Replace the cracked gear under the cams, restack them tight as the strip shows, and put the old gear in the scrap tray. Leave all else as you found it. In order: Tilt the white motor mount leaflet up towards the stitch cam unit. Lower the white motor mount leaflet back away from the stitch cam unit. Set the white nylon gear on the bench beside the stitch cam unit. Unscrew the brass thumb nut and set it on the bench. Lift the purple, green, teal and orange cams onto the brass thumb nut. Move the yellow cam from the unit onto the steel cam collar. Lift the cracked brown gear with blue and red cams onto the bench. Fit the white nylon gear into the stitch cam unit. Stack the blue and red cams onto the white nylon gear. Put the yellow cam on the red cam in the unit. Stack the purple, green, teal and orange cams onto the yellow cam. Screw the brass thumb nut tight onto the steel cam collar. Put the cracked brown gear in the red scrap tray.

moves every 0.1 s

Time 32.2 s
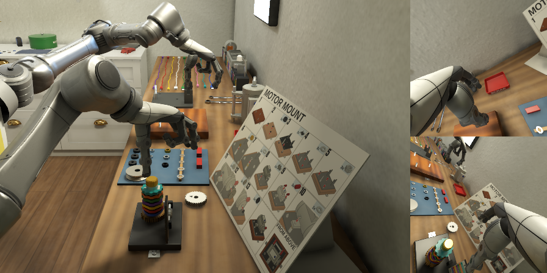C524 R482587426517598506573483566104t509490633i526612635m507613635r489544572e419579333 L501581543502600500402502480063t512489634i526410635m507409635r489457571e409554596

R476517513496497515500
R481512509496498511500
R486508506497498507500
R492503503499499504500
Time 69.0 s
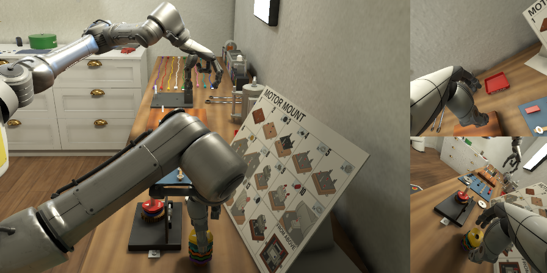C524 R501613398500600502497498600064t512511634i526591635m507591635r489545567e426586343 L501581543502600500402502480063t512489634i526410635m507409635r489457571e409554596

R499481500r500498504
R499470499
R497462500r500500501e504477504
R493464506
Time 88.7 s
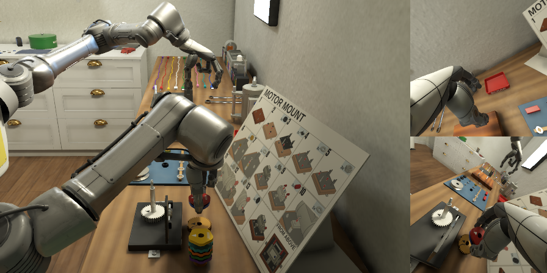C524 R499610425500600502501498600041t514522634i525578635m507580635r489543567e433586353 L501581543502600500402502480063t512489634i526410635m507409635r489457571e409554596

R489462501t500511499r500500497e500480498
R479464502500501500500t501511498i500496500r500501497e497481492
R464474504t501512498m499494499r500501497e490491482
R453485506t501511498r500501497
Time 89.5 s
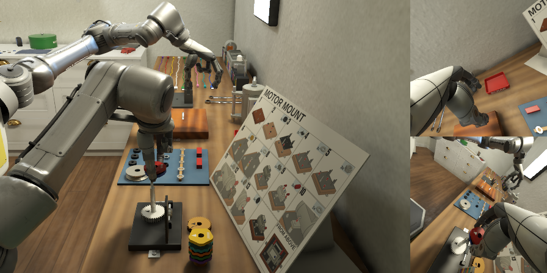C524 R474596429501600502502498600041t514522634i526578636m506580635r489545561e426581341 L501581543502600500402502480063t512489634i526410635m507409635r489457571e409554596

R494507500t500509498i500496499
Rt500507499i500497499m500495499
Rt500507499
Rt500509499
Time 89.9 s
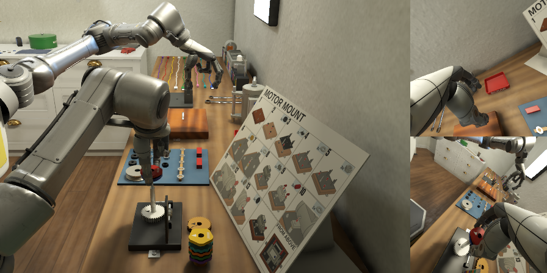C524 R473598429500600503502497600041t514521634i526577635m506579635r489547560e425582341 L501581543502600500402502480063t512489634i526410635m507409635r489457571e409554596

R499500500t500511498i499496499m500494498
R499501500500502500500t500512498
R499503501500503500500t500512498i499495500m500493499
R499508500t500512498m500493499
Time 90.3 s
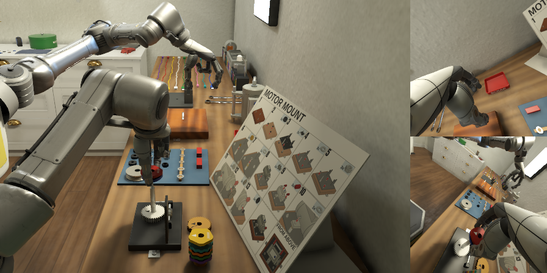C524 R473598430500600502504498600041t514521634i525577635m506579635r489547560e425582341 L501581543502600500402502480063t512489634i526410635m507409635r489457571e409554596

R499512500t500512498
R499513499t500510498i500496499m500494498
R499512499t500509499i500497499m500495499
R499510499t500509499
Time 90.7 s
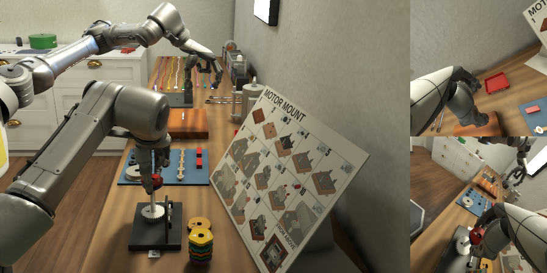C524 R473604430500600502505498600041t514521634i526577635m507579636r489547560e424586340 L501581543502600500402502480063t512489634i526410635m507409635r489457571e409554596

R499509500t500509499
R499509500t500509498
R499511499t500509498
R499516499t500510498
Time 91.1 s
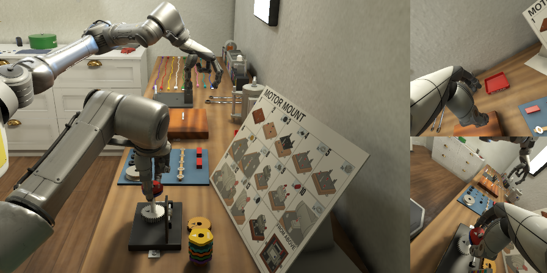C524 R473608430500600502505498600041t514521634i526577635m507579636r489547560e423588340 L501581543503600500402502480063t512489634i526410635m507409635r489457571e409554596

R499520500t500510498m500495498
R499522500t500511498i499496499m500494498
R499520500t500512498
R499515499t500513498
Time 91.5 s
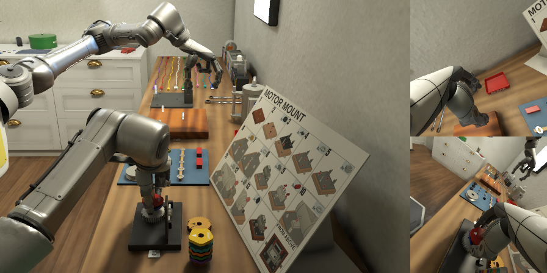C524 R473618430500600502505498600041t514521634i525577635m507579635r489547560e422594339 L501581543502600500402502480063t512489634i526410635m507409635r489457571e409554596

R499509499t500513498
R499504500t500513498m500494498
Rt500513498
Rt500513498
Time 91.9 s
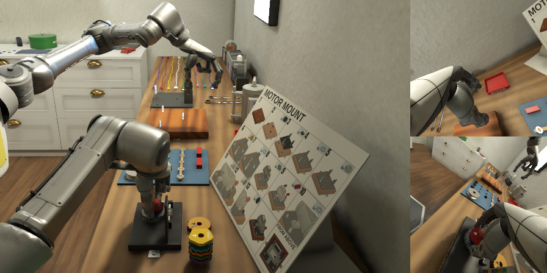C524 R473620430500600503505497600041t514521634i525577635m507579635r489547560e422595339 L501581543503600500402502480063t512489634i526410635m507409635r489457571e409554596

Rt500513498
Rt500510499i500497500m500495499
Rt500503500i500499500m500498500
R499499499t500499500i500501500m500501500
hold
Ri500501500m500501500
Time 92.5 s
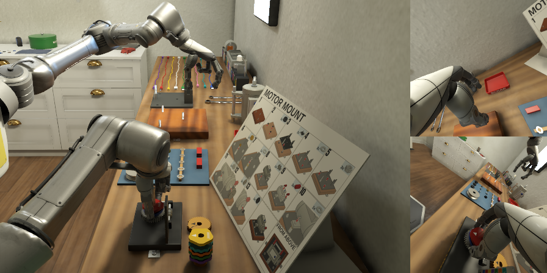C524 R473620430500600502505498600044t513519634i526578635m507580635r489547560e422595339 L501581543502600500402502480063t512489634i526410635m507409635r489457571e409554596

Rt500499500i500501500m500501500
Rt500497500i500503500m500503500
Rt499493500i500508500m500507500r500499503
Rt499491500i500511500m500510500r500497506
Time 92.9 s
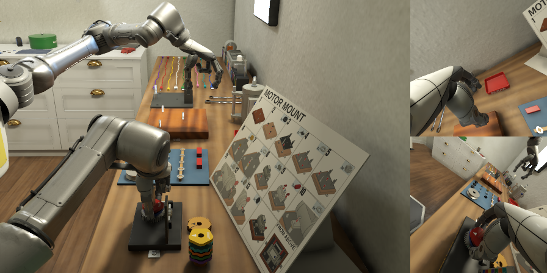C524 R473620430500600502505498600053t513515634i526583635m507585635r489546562e422595339 L501581543502600500402502480063t512489634i526410635m507409635r489457571e409554596

Rt498490500i500513500m500511500r500497507
R499498499t498490500i500512500m500511500r500498507
R499490499t499494500r500500505
R499480500
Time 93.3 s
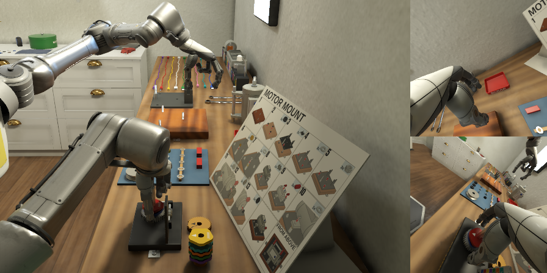C524 R473619430500600502505498600076t511505634i526596635m507596635r489543569e422595339 L501581543502600500402502480063t512489634i526410635m507409635r489457571e409554596

R499468500r500500502
R499460499
R500457498e506472503
R503460495e505473503
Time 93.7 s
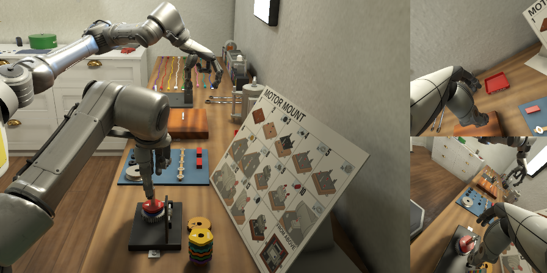C524 R474601429500600502505498600077t511504634i526597635m507597635r489543571e424585340 L501581543502600500402502480063t512489634i526410635m507409635r489457571e409554596

R510470486e503481502
R519483476500499500500e502492502
R529493464500497500500e501496501
R536498456500497500500
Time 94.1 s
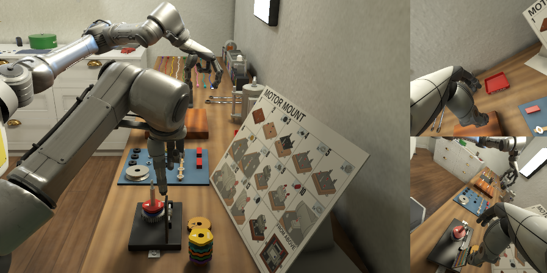C524 R484595418500600503502497600077t511504634i526597635m507597635r489543571e425579340 L501581543502600500402502480063t512489634i526410635m507409635r489457571e409554596

R540500452500497500500
R538502454500497499500
R530511463499497499500
R520520474
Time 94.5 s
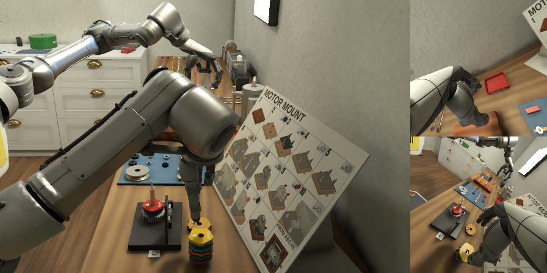C524 R498598401499600504498496600077t511504634i526597635m507597635r489543571e427578343 L501581543503600500402503480063t512489634i526410635m507409635r489457571e409554596

R511523486
R504520494
R500511498
hold
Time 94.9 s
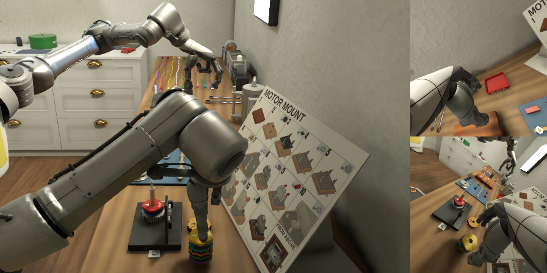C524 R501605398500600503498497600077t511504634i526597635m507597635r489543571e427582344 L501581543502600500402502480063t512489634i526410635m507409635r489457571e409554596

hold
hold
R499507499500499500500t500502500i500496500m500497500
R499514499t501506500i500492500m500493500
R499517499t501509500i500489500m500490500
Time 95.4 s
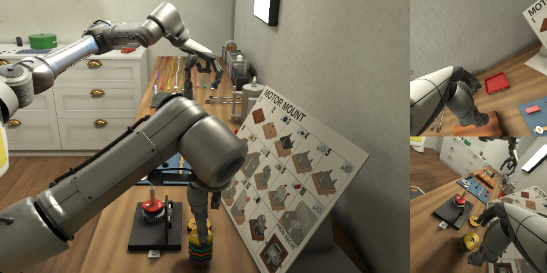C524 R501607398500600502497498600075t511505634i526595635m507596635r489543571e427583344 L501581543502600500402502480063t512489634i526410635m507409635r489457571e409554596

R499515499t502510500i500494500m500495500
R498511500t501504500i500496500m500495500
R498507500t501503500m500497500
Rt500501500i500498500m500498500
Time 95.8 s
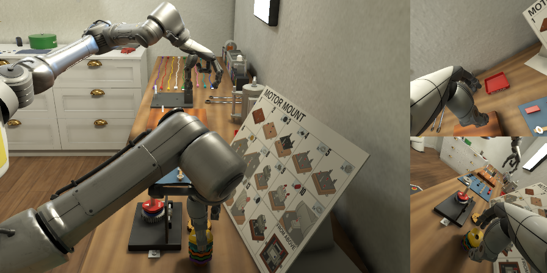C524 R501613398500600502497498600057t513514634i526586635m507587635r489543571e426587343 L501581543502600500402502480063t512489634i526410635m507409635r489457571e409554596

R499500499t500506499i500496500m500497499r500500498
Rt500501500i500499500m500499500r500500501
Ri500501500r500500501
Rt500500501i500499500m500499500r500500501
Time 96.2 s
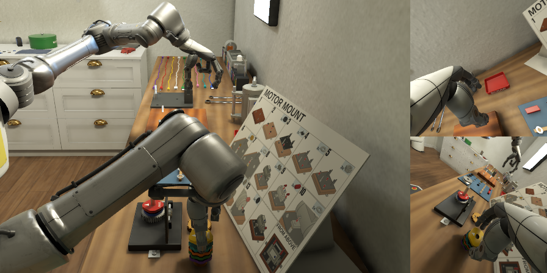C524 R501614398500600502497498600053t513516634i526585635m507585635r489543572e426587343 L501581543502600500402502480063t512489634i526410635m507409635r489457571e409554596

Rt501505500i500495500m500495500
R498500500t501505500i500495500
Rt501505500i500495500m500495500
R499500499t501504500i500495500m500495500
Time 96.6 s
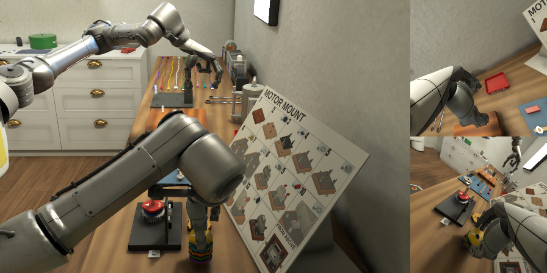C524 R500614398500600502497498600044t514520634i526580635m507581635r489543572e426587343 L501581543502600500402502480063t512489634i526410635m507409635r489457571e409554596

Rt500502500i500499500m500499500
R499498499t500506499i500498500m500498499r500500498
R498490500t501511498i499497499m500496498r500500497
R497480501t501511498i499496499r500500497e503486502
